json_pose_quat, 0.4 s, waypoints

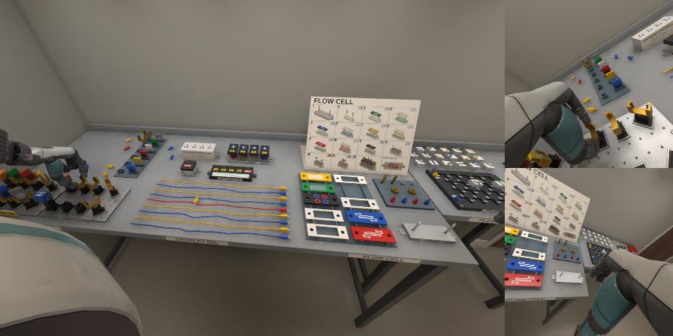R 629 -231 222, 0 0 -100, 100 0 0, 119, tips 21 -14 152, 30 130 154, 6 130 155. L 249 856 77, 1 0 -100, -83 -56 -1, 20, tips 22 -30 153, 22 -86 155, 9 -55 79. Base. Head 36 40. Camera 198 49 561, 62 45 -64, 59 -81 0
{"right": {"position": [0.629, -0.231, 0.222], "rotation": [0.000, 0.707, 0.707, 0.000], "gripper": 0.119, "thumb": [0.021, -0.014, 0.152], "index": [0.030, 0.130, 0.154], "middle": [0.006, 0.130, 0.155]}, "left": {"position": [0.249, 0.856, 0.077], "rotation": [0.004, -0.884, 0.467, -0.005], "gripper": 0.020, "thumb": [0.022, -0.030, 0.153], "index": [0.022, -0.086, 0.155], "middle": [0.009, -0.055, 0.079]}, "base": [0.000, 0.000, 0.000], "head": [0.628, 0.699]}

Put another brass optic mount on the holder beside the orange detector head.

{"right": {"position": [0.629, -0.230, 0.222], "rotation": [0.001, 0.707, 0.707, 0.000]}, "left": {"position": [0.249, 0.856, 0.075], "rotation": [0.003, -0.884, 0.467, -0.005], "gripper": 0.019}}
